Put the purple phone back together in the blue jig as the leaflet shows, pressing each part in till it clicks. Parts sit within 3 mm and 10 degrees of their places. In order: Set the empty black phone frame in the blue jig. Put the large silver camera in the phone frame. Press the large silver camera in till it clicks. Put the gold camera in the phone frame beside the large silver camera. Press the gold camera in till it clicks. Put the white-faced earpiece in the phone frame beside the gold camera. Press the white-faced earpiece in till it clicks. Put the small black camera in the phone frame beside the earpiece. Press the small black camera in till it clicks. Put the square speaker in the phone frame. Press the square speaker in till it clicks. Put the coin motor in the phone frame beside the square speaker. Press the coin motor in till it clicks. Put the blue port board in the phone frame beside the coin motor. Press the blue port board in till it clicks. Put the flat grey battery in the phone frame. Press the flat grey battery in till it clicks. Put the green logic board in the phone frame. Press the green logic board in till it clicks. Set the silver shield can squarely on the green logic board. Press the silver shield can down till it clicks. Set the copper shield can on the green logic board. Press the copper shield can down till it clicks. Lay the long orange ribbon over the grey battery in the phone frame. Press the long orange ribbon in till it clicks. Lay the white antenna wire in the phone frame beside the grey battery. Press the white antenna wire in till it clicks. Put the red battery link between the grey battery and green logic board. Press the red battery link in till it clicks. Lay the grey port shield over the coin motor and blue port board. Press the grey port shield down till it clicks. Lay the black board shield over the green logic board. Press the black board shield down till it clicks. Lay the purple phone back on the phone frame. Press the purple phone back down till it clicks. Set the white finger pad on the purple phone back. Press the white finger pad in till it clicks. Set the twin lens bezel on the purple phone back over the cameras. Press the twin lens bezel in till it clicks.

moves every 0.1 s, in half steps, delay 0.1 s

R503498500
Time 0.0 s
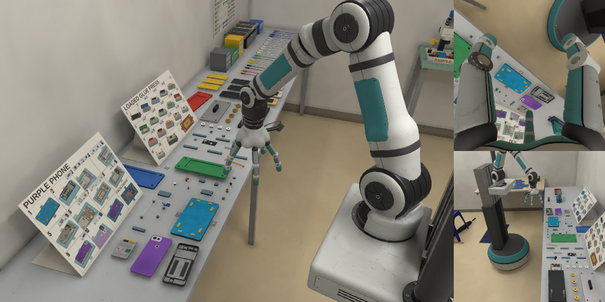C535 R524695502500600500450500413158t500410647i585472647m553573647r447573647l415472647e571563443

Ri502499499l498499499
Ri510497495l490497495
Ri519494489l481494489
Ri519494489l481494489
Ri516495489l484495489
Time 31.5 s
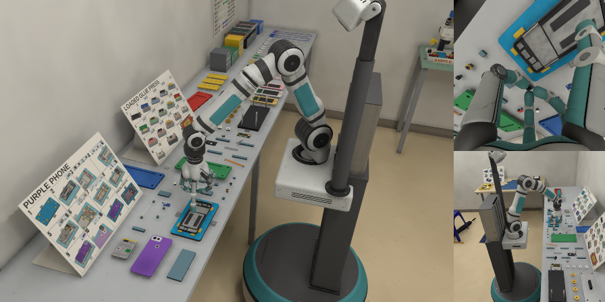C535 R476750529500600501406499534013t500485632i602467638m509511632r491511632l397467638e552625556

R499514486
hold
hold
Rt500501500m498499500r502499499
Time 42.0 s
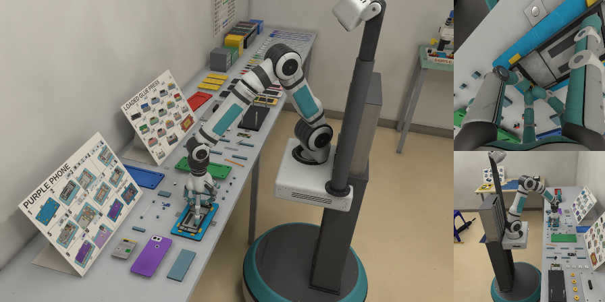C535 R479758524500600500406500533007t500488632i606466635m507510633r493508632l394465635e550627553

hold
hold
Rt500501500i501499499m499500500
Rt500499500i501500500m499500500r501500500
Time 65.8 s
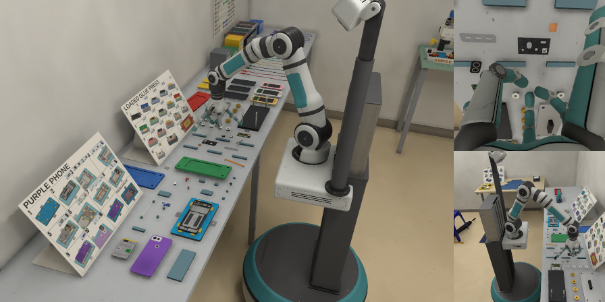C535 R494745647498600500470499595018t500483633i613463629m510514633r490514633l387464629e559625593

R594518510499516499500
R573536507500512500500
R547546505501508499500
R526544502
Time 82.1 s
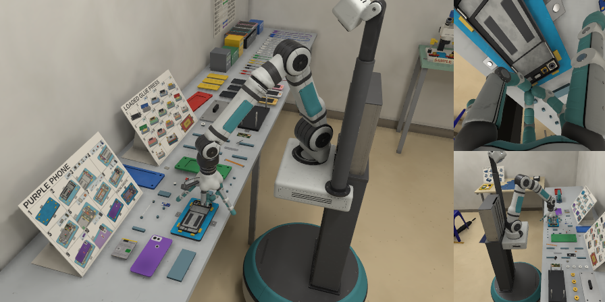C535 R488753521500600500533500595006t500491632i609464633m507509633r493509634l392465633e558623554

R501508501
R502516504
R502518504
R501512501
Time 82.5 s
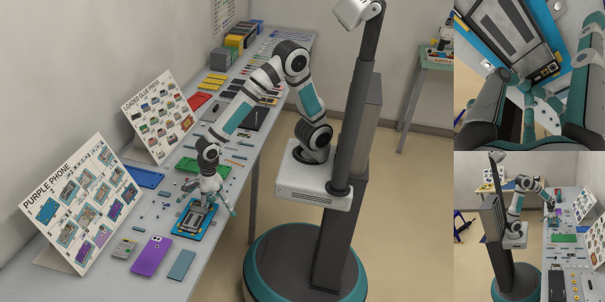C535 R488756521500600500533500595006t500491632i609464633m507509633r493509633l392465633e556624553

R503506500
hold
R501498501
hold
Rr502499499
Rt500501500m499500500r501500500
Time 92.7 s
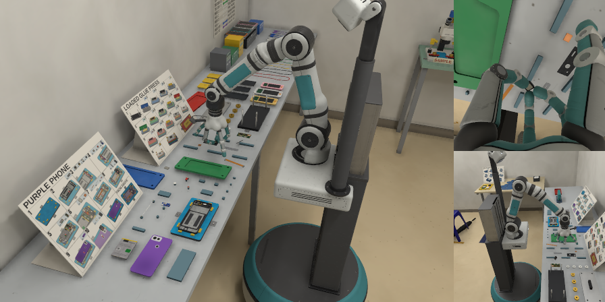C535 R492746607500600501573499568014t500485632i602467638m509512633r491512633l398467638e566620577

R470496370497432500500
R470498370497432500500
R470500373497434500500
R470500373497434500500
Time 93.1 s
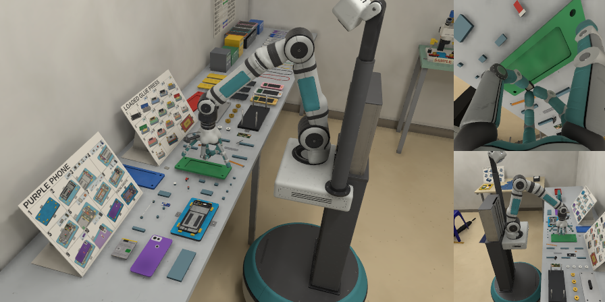C535 R485745579500600501531499595014t500485632i602467638m509512633r491512633l399467638e565620571

R468498371497434500500
R468498371497434500500
R468500371499432501500
R468502371499432501500
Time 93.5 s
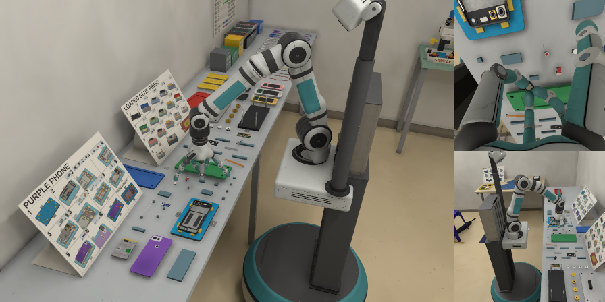C535 R479745551500600501481499598014t500485632i602467638m509512633r491512633l399467638e559622564

R470504373497434500500
R470506373497434500500
R470508373496434502500
R469510374496434502500
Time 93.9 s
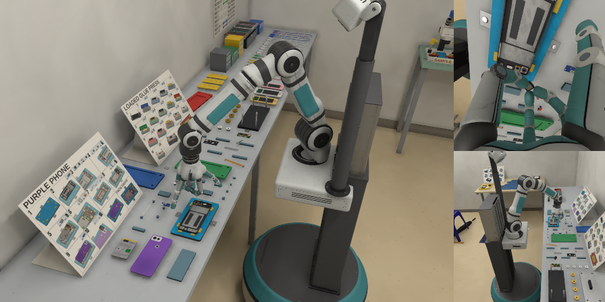C535 R472746523500600501436500577014t500485632i602467638m509512633r491512633l399467638e551626553

R472516388496440502500
R479522405496450502500
R484526434496466502500
R491526462497480503500
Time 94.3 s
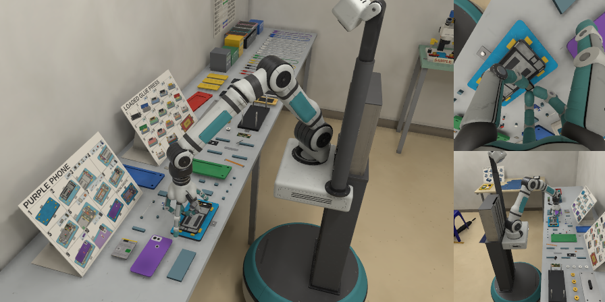C535 R466749498500600499409500541014t500485632i602467638m509512633r491512633l399467638e543634542

R498516485
R500504497499498501500
hold
hold
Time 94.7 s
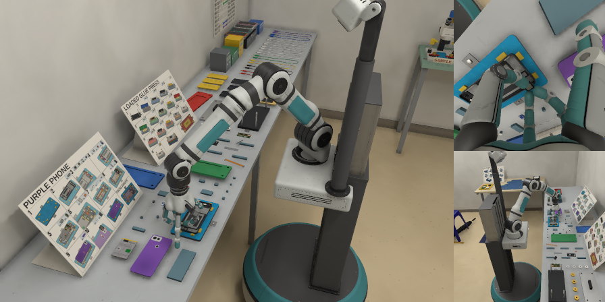C535 R465753492499600498405500532014t500485632i602467638m509512633r491512633l399467638e540637539

hold
hold
hold
R503496503
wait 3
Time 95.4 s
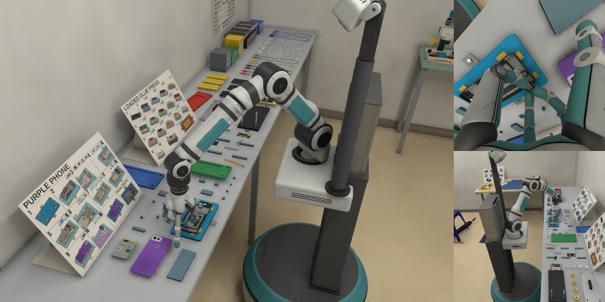C535 R465753492499600498405500532014t500485632i602467638m509512633r491512633l399467638e540637539

R501508501500498500500
R501516501
R501518501
R501512501
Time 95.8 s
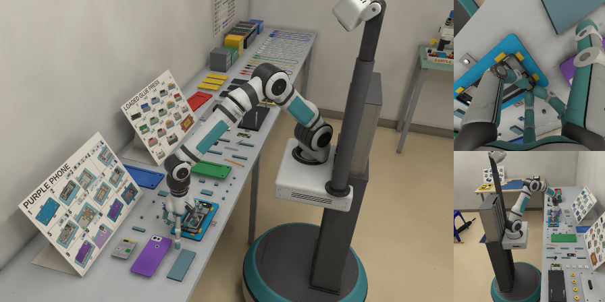C535 R465756492499600498405500532014t500485632i602467638m509512633r491512633l399467638e539638539

R501506501
hold
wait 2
Rt500502499m500499500r501499499
Rt500501500m500499500r500499500
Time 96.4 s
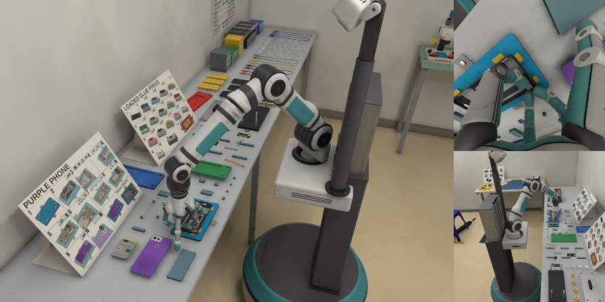C535 R465757492499600498405500532014t500485632i602467638m509512633r491512633l399467638e539639538

Rt500499500m500501500r500501500
Rm501501500r499501500
Rt500498500m501502500
Rt500498500r498502500
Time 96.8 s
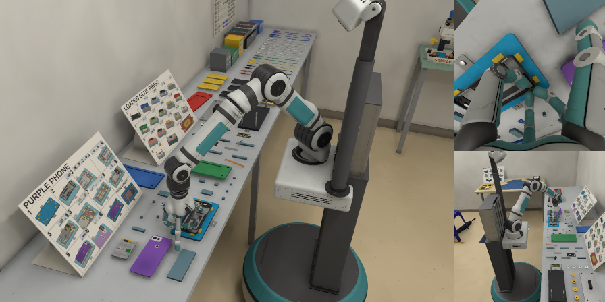C535 R465757492499600498405500532016t500483633i602467638m509513633r491513633l399467638e539639538

Rt500497500m502502500r498502500
Rt500498500
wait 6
R499490501
R490480505503498500500
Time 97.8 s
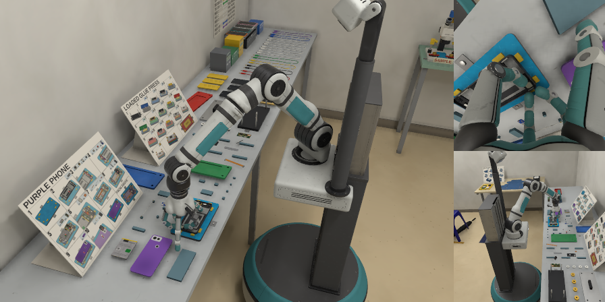C535 R465757492499600498405500532021t500481633i602467638m511515633r489515633l399467638e539639538

R485486508506498503500i504499497m500501500r500501500l496499497
R483504506506500508500i507497495l492498494
R487520505505500510500i508497494l491497493
R496524504i507497494l493497494
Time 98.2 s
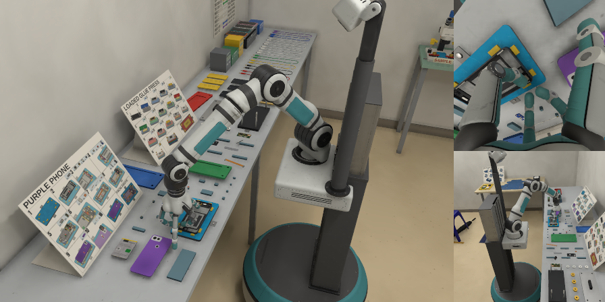C535 R461756494497600501405497531022t500481633i605466636m511515633r489515633l396466636e538639538

R500522503l495498496
R501524501i503499497
R500524503t500498504
R500522503t500496506
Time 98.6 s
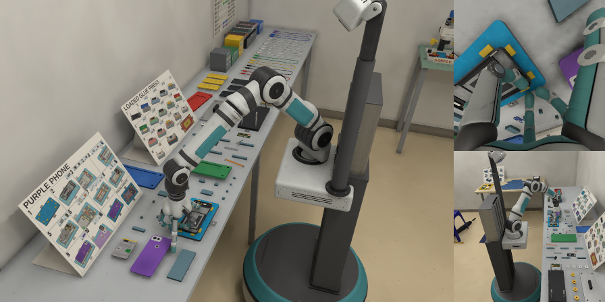C535 R461759494494600502405494531020t500484628i611464630m511515633r489516633l388463630e537641537

R499506504
R497482503t500494509
R499472504t500494509
R503478503t500496505
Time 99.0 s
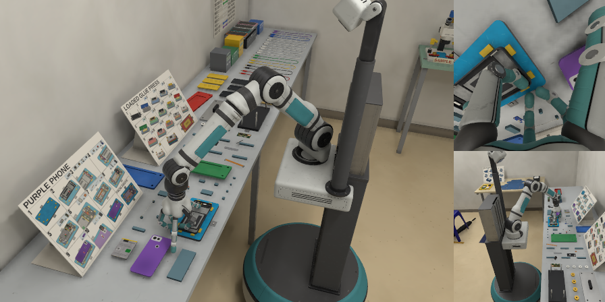C535 R461758494495600502405495531022t500482632i612463629m511515633r489516633l387463629e537640537

Rt500501499
Rt500502497
hold
R502488507500502500500t500504497m499499499r500499499
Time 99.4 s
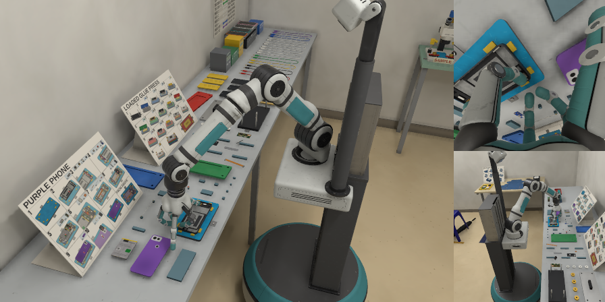C535 R461756494494600502405494531023t500480635i612463629m511515633r489516633l387463629e538639538

R504470520500502497500t500506497i498501502m498497498r502497498l501501501
R508462545497504494500t500502498i501500500m499499499r501499499l500500499
R511468580497508492500t500504497i497501503m497496497r503496497l502501502
R516480610498510493500t500498501i501500499m500500501r500500501l499499499
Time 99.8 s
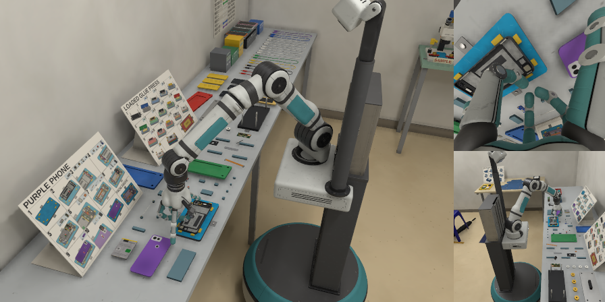C535 R461751499496600501405496532017t500485631i612464630m510514632r490514631l388464630e540636541

R517490627498512496500
R519494634499514499500i502499498
R520498635500514500500t500499501
R520502626503512500500
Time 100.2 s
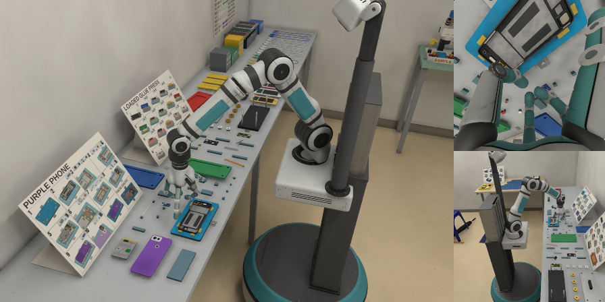C535 R464748525500600499409500541018t500483632i612464629m510513632r490514632l387463629e545630553

R518508611503510500500
R512516584500508500500
R508524551
R505524524503502500500
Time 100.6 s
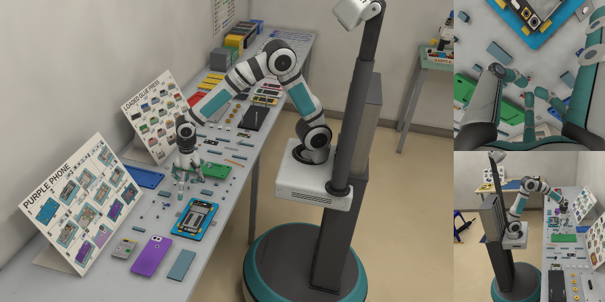C535 R467751549500600499412500548018t500483632i613463629m510514633r490514632l387463629e548627562

R503512508
hold
hold
R497510494
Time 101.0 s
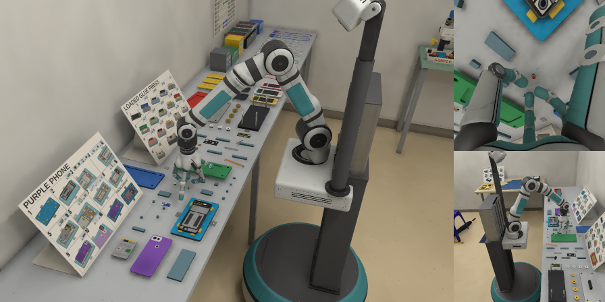C535 R468754552500600500413500549018t500483632i613463629m510514633r490514632l387463629e546627563

R492522488
R494526489
R498522496
R503512500
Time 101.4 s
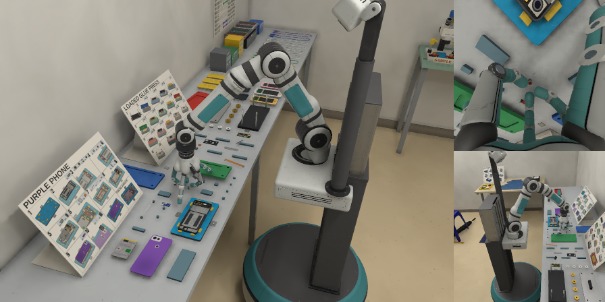C535 R466758550500600501413500549018t500483632i613463629m510514633r490514632l387463629e543629561

Rl499500500
R501500501
hold
Rl499500499
hold
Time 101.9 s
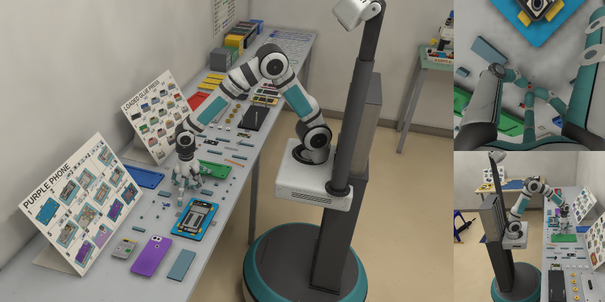C535 R466760550501600501413500549018t500483632i613463629m510514633r490514632l386463628e542630561

Rt500503500m498497500r502497500l501501501
Rt500505500m497496500r503496500
Rm497496500
Rt500505500m497496500r503496500
Rt500505500m497496500r503496500
Rt500505500m497496500r503496500
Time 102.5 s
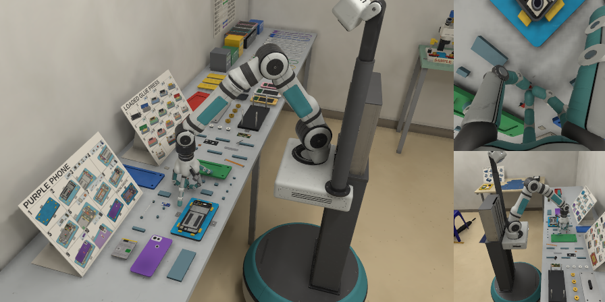C535 R466760550501600501413500549009t500488632i613463629m507510633r493510633l387463629e542630561

Rt500505500m496495500r504496500
Rt500505500m496496500r505495501
Rt500502498i499501501m497498497r502499497l501500501
Ri496501504l502501502
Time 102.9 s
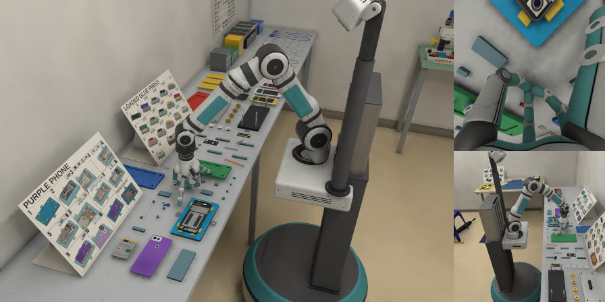C535 R466759550501600501413500549003t500491634i613463629m506507635r494507635l387463629e542630561

Ri495502505r502499496l502501502
Ri495502505l503501503
Ri498501502m498499498l504501504
hold
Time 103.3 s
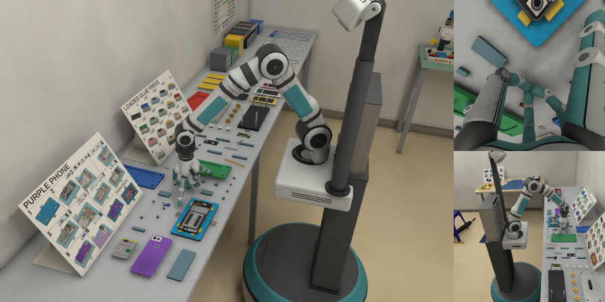C535 R466760550501600501413500549003t500491633i609465633m507508634r493507633l387463629e542630561

Rm497498498
R503496500
R503488500
R503476494497494503500
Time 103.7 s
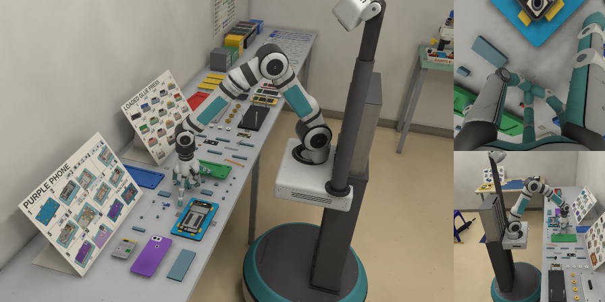C535 R466759550501600501413500549003t500491633i608465633m507508634r493507633l388463630e542630561

R502460486499482501500
R501454469500464500500
R502460450500444500500
R504472436500428500500
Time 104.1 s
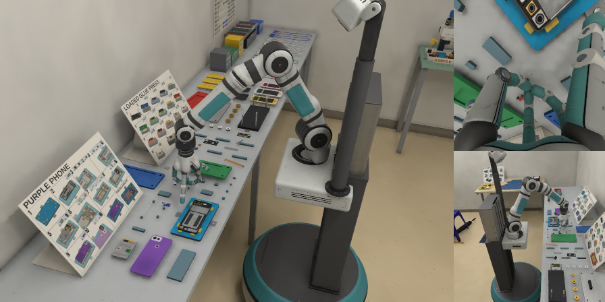C535 R466752546500600501406500535003t500491633i609465633m507508634r493507633l391464633e546628561

R505482429499420499500
R505488426499418499500
R504494425499416501500
R504496425499416501500
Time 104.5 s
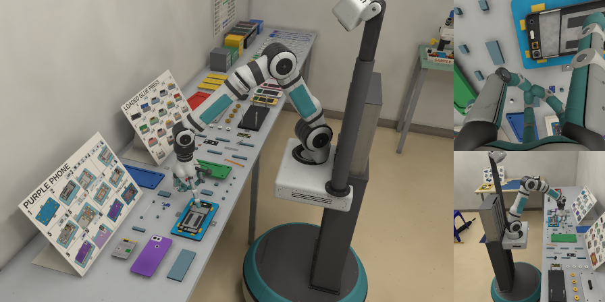C535 R467748531500600501402501478003t500491633i609465633m507508634r493507633l391464633e547628556

R505498426499416499500
R504498428499416499500
R502498426500416500500
R505500426499416501500
